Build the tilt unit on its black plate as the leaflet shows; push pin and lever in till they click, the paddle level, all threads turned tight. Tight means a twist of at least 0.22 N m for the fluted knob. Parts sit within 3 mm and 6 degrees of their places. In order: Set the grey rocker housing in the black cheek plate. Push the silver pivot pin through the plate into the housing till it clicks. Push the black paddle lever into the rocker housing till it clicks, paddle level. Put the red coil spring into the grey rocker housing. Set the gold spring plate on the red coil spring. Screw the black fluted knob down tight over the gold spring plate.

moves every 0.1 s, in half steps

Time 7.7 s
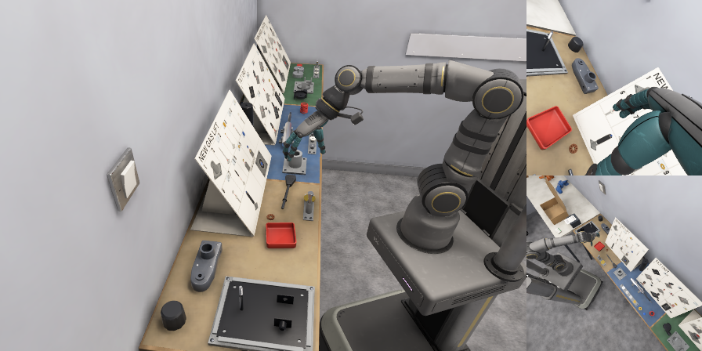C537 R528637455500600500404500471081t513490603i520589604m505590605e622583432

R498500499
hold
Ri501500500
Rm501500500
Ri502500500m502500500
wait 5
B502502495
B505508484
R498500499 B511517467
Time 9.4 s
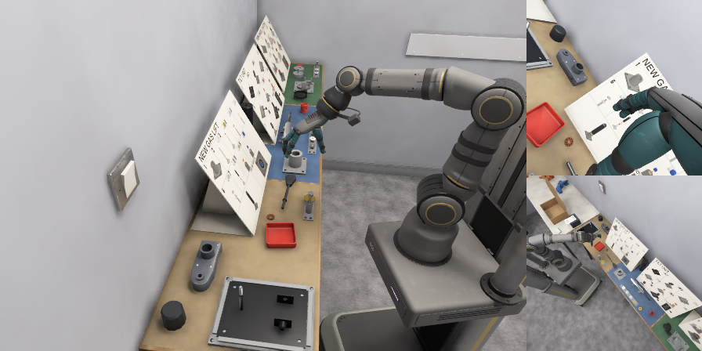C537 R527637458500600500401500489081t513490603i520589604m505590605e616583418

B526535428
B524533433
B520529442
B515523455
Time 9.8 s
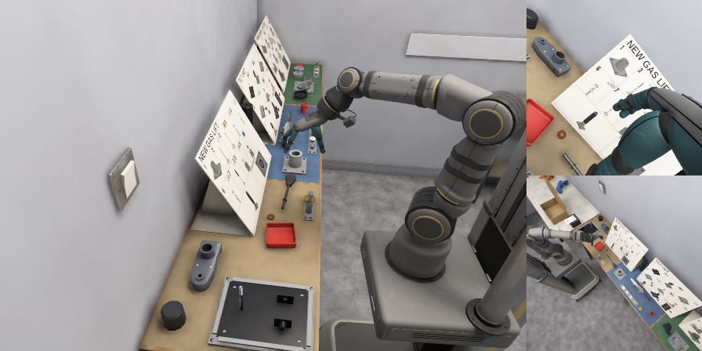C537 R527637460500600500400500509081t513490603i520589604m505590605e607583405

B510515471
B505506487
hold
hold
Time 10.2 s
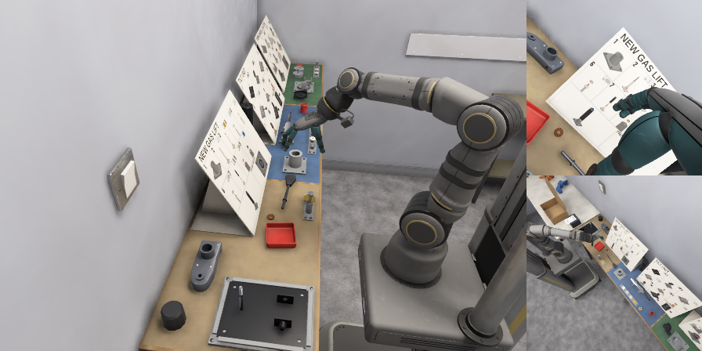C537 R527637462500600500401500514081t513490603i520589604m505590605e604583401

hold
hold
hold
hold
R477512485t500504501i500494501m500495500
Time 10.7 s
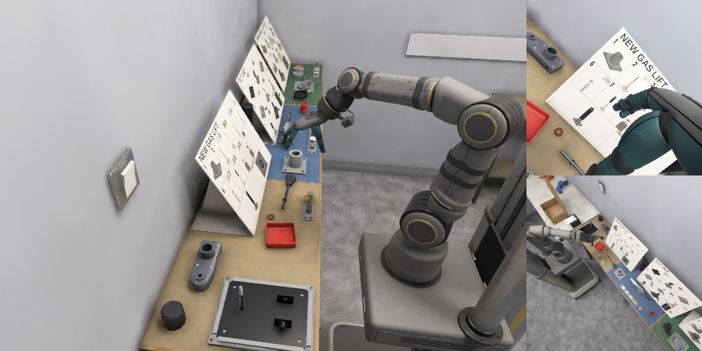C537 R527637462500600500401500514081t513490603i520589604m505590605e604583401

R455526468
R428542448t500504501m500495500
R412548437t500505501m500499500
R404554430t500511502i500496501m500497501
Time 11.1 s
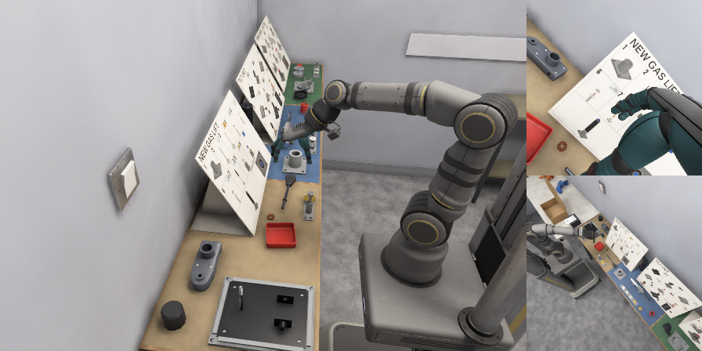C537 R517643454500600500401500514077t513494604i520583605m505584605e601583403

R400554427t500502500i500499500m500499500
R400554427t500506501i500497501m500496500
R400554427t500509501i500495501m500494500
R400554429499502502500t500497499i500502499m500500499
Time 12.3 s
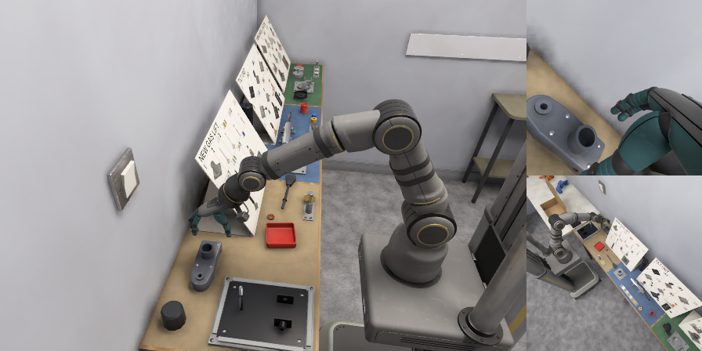C537 R467672417500600500401500515074t513496604i520582605m505583605e561591408

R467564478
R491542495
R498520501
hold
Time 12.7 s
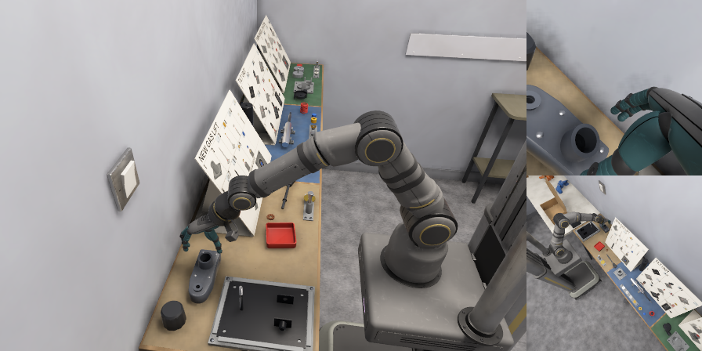C537 R461682412500600500401500515074t513496604i520582605m505583605e555596407

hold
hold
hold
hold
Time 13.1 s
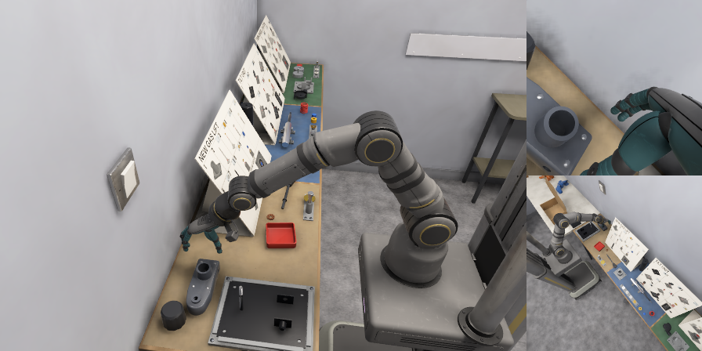C537 R461682412500600500401500515074t513496604i520582605m505583605e555596407

hold
R499498502
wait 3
R502500480
R505500456
R506500429
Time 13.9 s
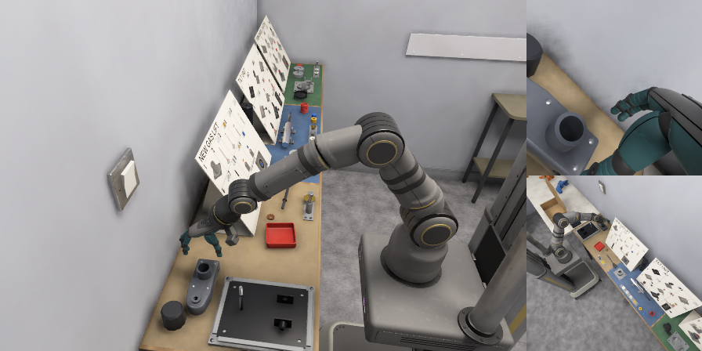C537 R461682409500600500401500515074t513496604i520582605m505583605e555595405

R507502419
R505514433
R503528455
R502540480
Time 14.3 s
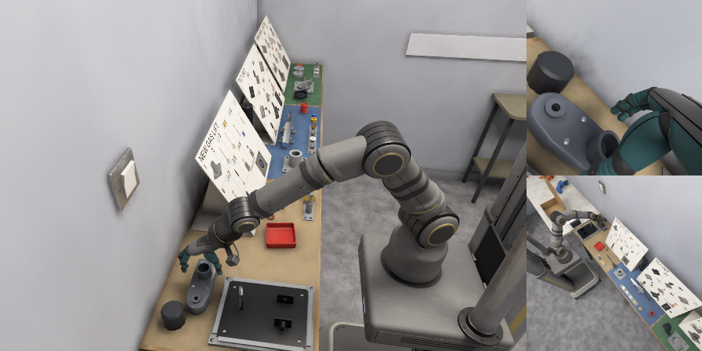C537 R462686396500600500401500515074t513496604i520582605m505583605e555596397

R500544494
R500544500
R499540502
R500526500
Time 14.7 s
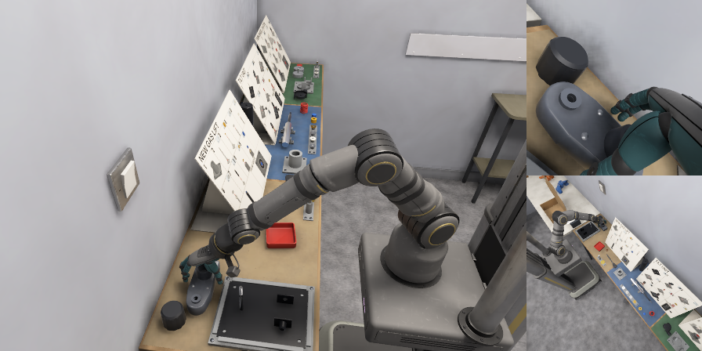C537 R462693396500600500401500515074t513496604i520582605m505583605e552599395

hold
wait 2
Rt500503500i500497500m500498500
Rt500505500i500495500m500495500
Rt500505500i500495500
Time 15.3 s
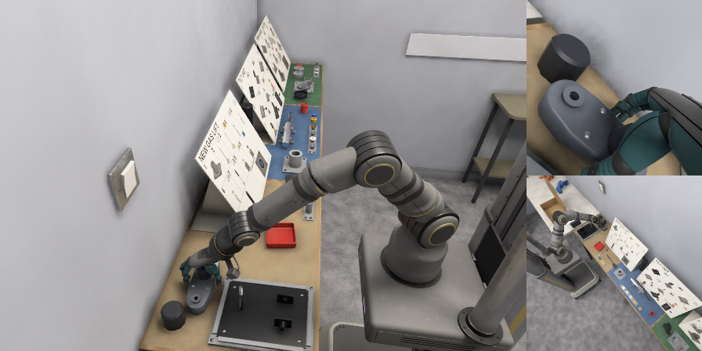C537 R462694396500600500401500515069t513498605i520579605m505581605e551600395

Rt500505500i500495500m500495500
Rt500505500i500495500m500495500
Rt500505500i500495500m500495500
Rt500505500i500495500m500495500
R501500502t500505500i501500500m500495500
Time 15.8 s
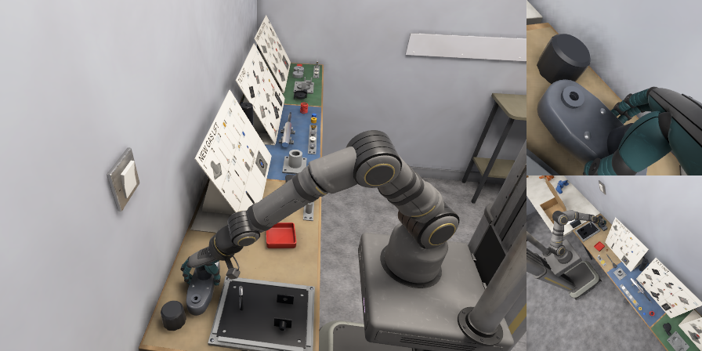C537 R462694396500600500401500515055t513505604i520573605m505573606e551600395

Ri500498500m500498499
Rt500514499i499493500m500494499
Rt501523497i499487499m500489498
Rt501526496i499486499m500487498
R499494502t502527496i499484499m500485498
R499472502
R499446502m499485497
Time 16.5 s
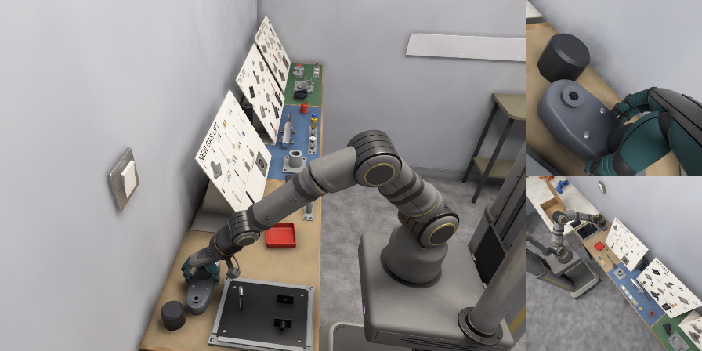C537 R462693396500600500401500515052t513507605i520572605m506572605e551599395

R500428500t502528495m499486497
R500428500
R500450500
hold
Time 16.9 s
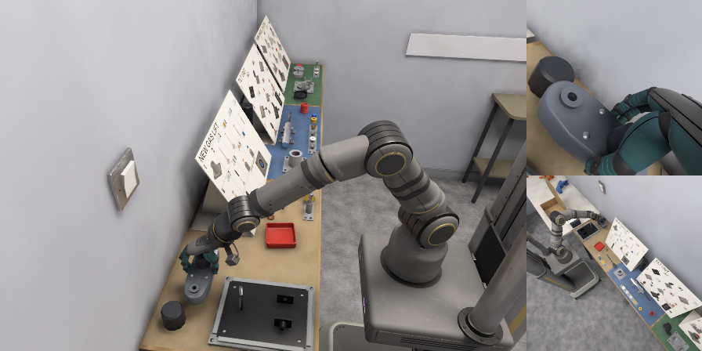C537 R462682396500600500401500515052t513507605i520572605m505572605e556595397

hold
hold
Rt503528495
Rt502528495
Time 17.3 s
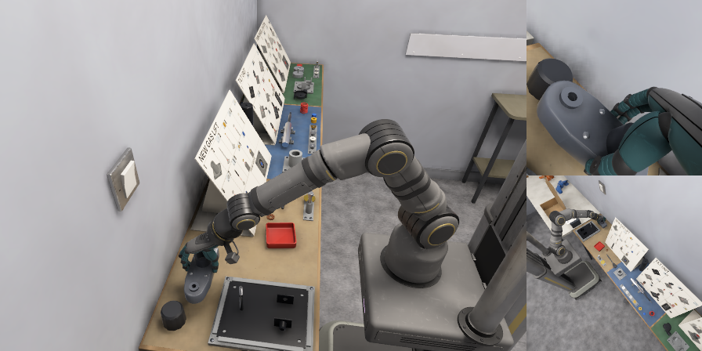C537 R462682396500600500401500515052t513507605i520572606m505572605e556595397

Rm500487497
Rt500528495
hold
Rt499528495
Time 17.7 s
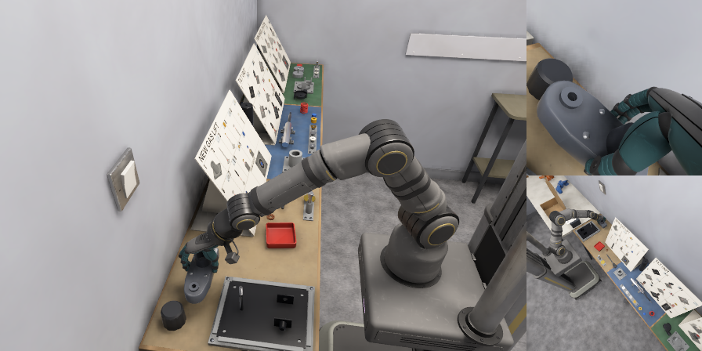C537 R462682396500600500401500515052t513507605i520572606m505572605e556595397

hold
hold
hold
R516486496500516500500
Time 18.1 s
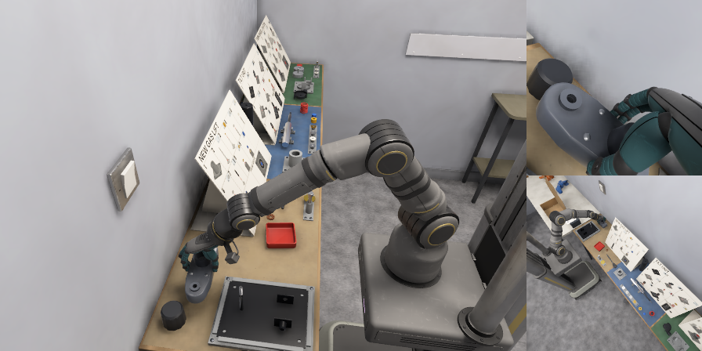C537 R462682396500600500401500515052t511507605i520571606m505572605e556595397

R531474492498534499500
R551460483498554499500
R559452484499566502500
R566448482499574502500
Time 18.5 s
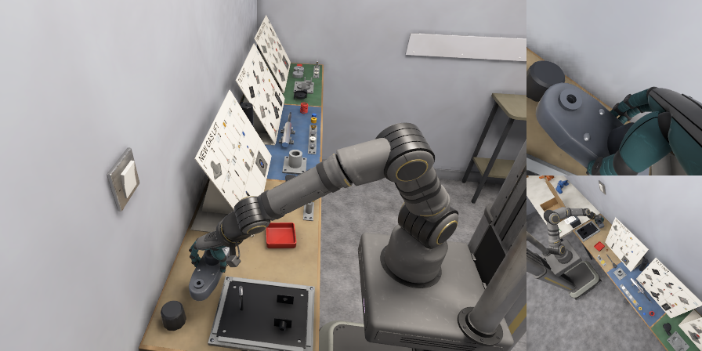C537 R469676394500600499409500541052t511507605i520571606m505572605e564592388

R568446482499576502500
R570446483499576502500
R568448480499576502500
R564456473499578502500
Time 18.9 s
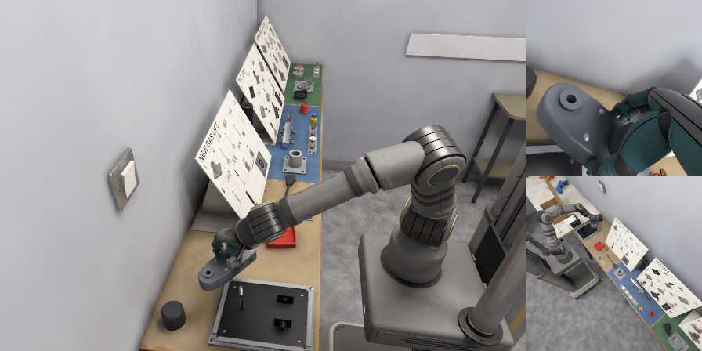C537 R480669391498600499433499574052t511507605i520571606m505572605e573590383

R561466461500578500500
R558480450500578500500
R557488446498576499500
R563494449498574501500
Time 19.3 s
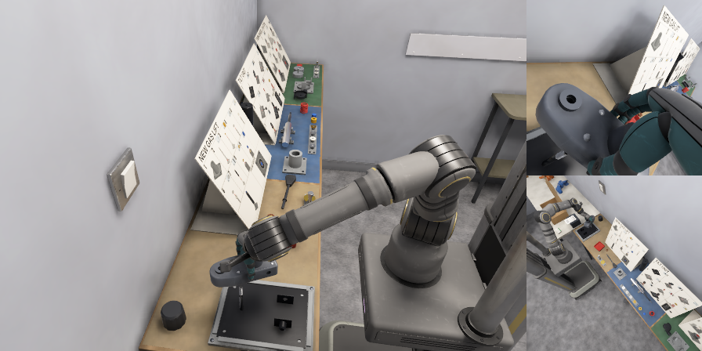C537 R492663382496600500480500598052t510507605i520571606m505572605e574592377

R564498458498570499500
R551514473500552500500
R531530486501530498500
R514528496
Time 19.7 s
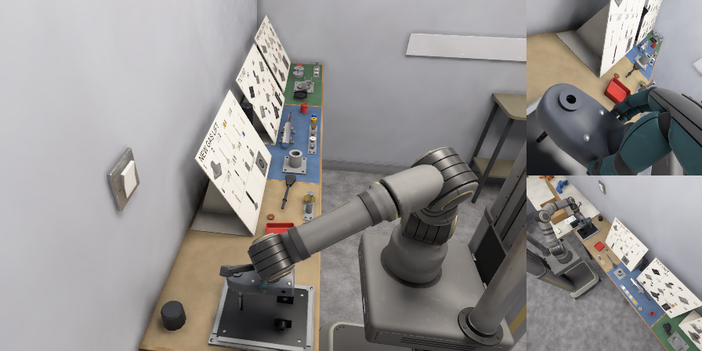C537 R500665377495600500512500599052t510507605i520571606m505572605e573595372

hold
R501502502498502499500
hold
hold
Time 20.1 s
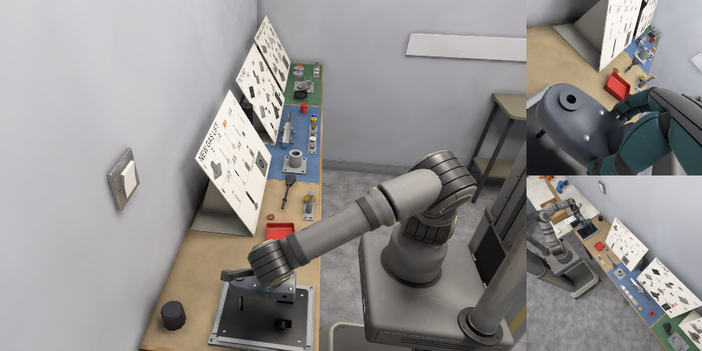C537 R501668376496600500515501599052t510507605i520571606m505572605e573595372

R501496502500504500500
R504496501500506500500
R503496503500506500500
R501498502
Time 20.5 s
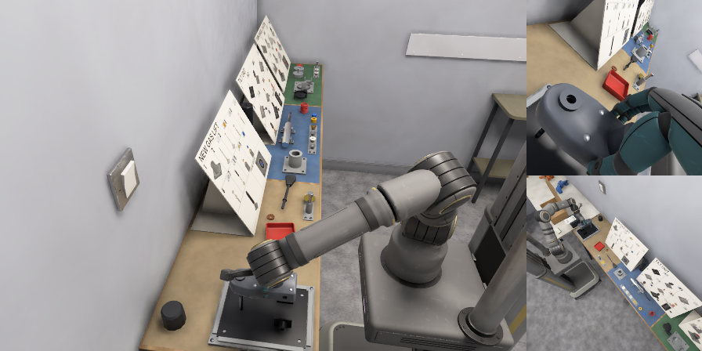C537 R502668376496600500518501598052t510507605i520571606m505572605e573596372

R499502502
R499506502
R499510502
R501510502
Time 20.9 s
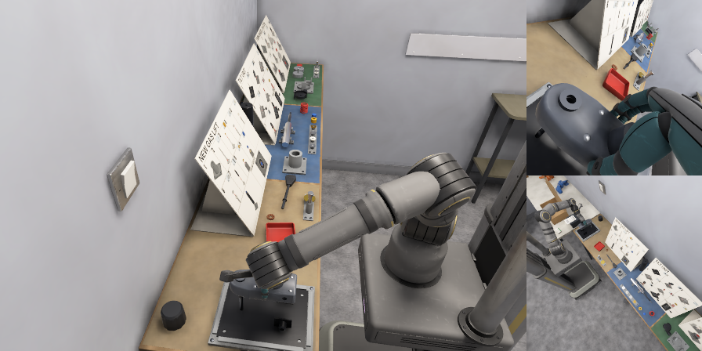C537 R502669376496600500519500598052t510507605i520571606m505572605e572596371

hold
hold
hold
R499510502
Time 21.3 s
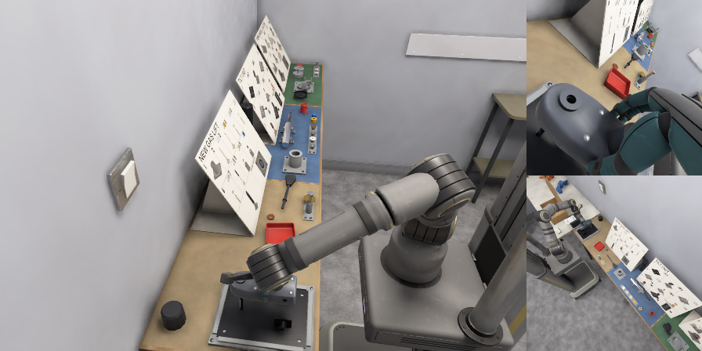C537 R502671376496600500519500598052t510507605i520571606m505572605e572596371

R499522502
R499532502
R499528502498500499500
R499516502
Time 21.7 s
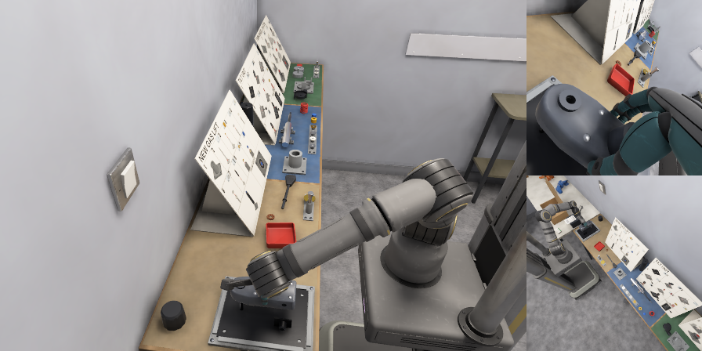C537 R502676376496600500519501598052t510507605i520571606m505572605e571598369

hold
hold
hold
R501518502
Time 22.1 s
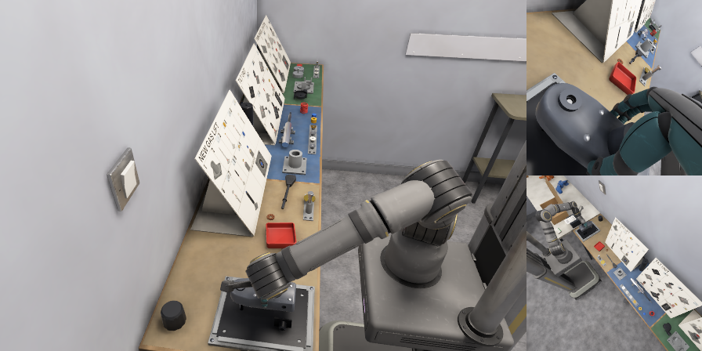C537 R502677376496600500519501598052t510507605i520571606m505572605e571598369

R501536502
R501540502
R499528502
hold
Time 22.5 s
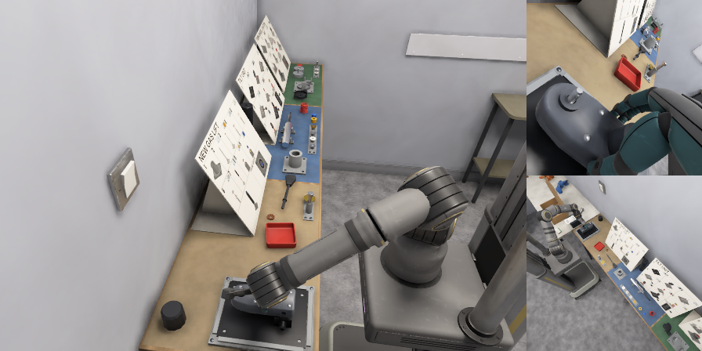C537 R502683376496600500519501598052t510507605i520571606m505572605e569600367

R499504502
hold
hold
hold
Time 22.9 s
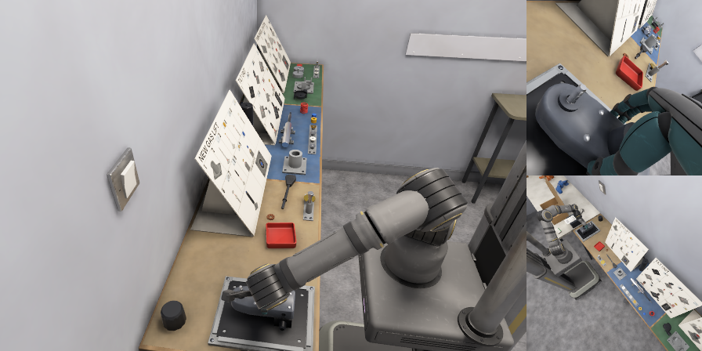C537 R502684376496600500519501598052t510507605i520571606m505572605e569601367

R501508502
R501522502
R499532502
R499532502499500502500
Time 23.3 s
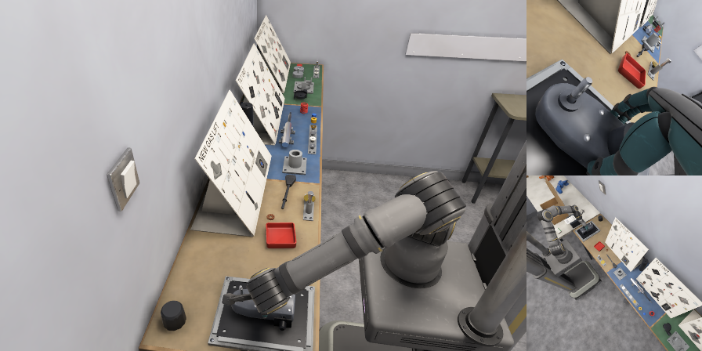C537 R502688376496600500519501598052t510507605i520571606m505572605e568602366

R499520502
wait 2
R501500502500500500500t504521497i499489499m500490498
Rt501507500i500496500m500496500
Rt500499500i500501500m500501500
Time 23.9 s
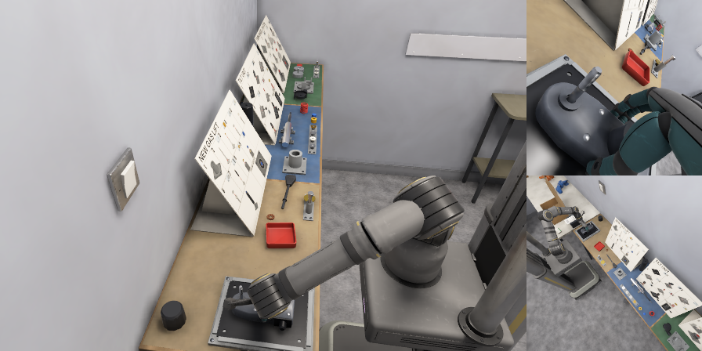C537 R502691376495600500518501598053t511506604i520571605m506572605e567603365

R499500502t499499500i500502500m500502500
Rt499499500i500502500m500502500
Rt499499500i500503500m500503500
Rt500494500i500505500m500505500
Rt501491500i500510500m500509500
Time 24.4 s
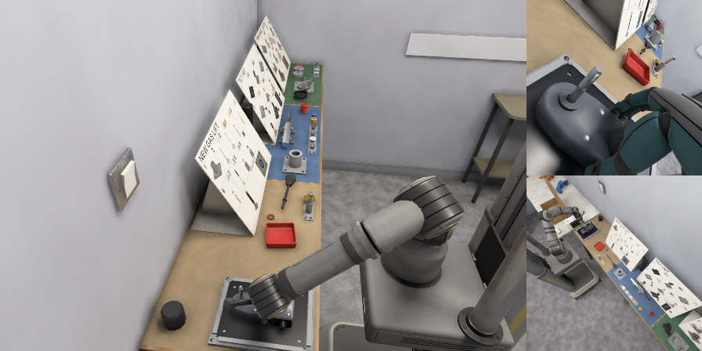C537 R502691376495600500519501598061t510502604i520575606m506576605e567603365

Rt502493500i500507500m500507500
hold
hold
hold
R499474502t501505500i500496500m500494500
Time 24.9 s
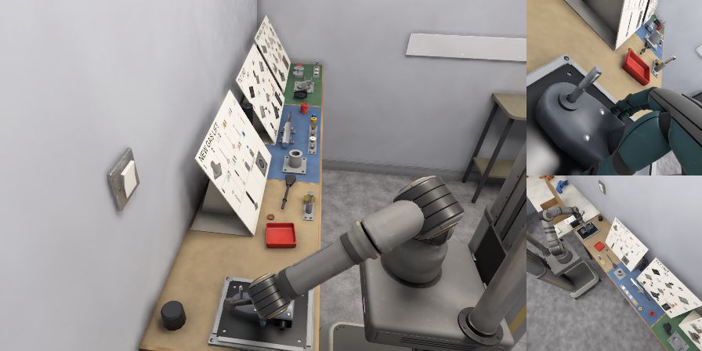C537 R502691376495600500519501598074t512496605i520582606m506583605e567603365

R501448504t501511500i500490500m500489500
R502424513506494495500t500511500i500489500m500488500
R505418526512484489500t500511500i500490500m500488500
R510430551525468478500t500511500i500490500m500488500
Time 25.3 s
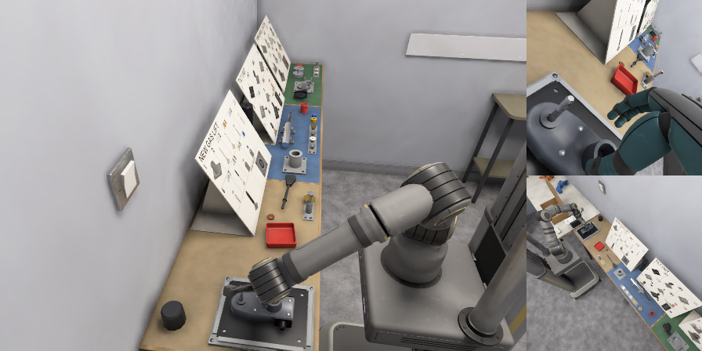C537 R502680378498600502515498599052t513507605i520571606m506570605e570599368

R514450575534454468500t500511500i500489500m500489500
R516468588543444460500t500509500i500495500m500495500
R517474586544440455500t500503500i500495500m500497500
R517478580545442451500i500498500
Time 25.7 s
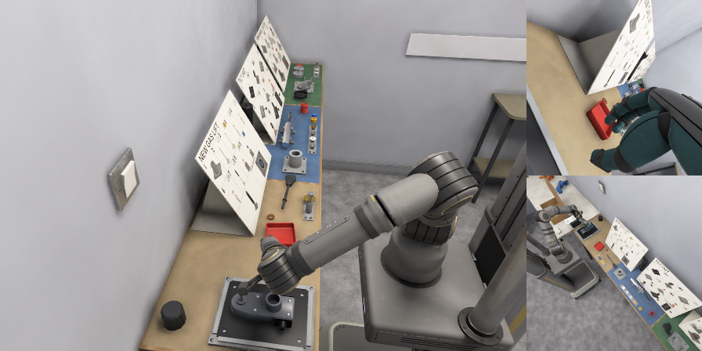C537 R506671395517593531475473593032t513517605i520562606m506561605e573596371

R514482575544442448500t500504499i499494499m500496499
R512488568542444448500t500502500i500499500m500499500
R509492561543446446500
R507496554541448445500i500501500
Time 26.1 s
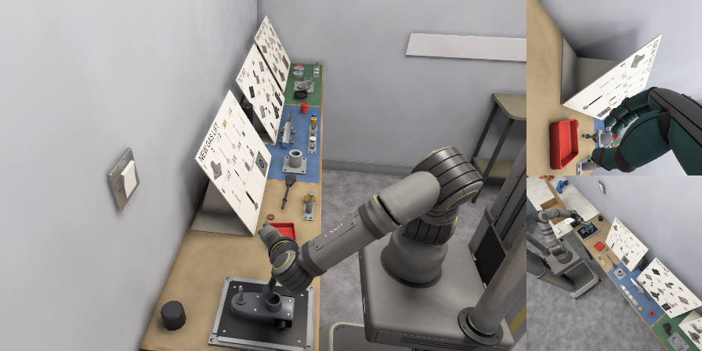C537 R508669407528573562436466569028t513519605i520559606m506559605e575594372

R505500549541448443500
R502506542541448443500
R502512536541450443500
R500520529541452445500e502514478
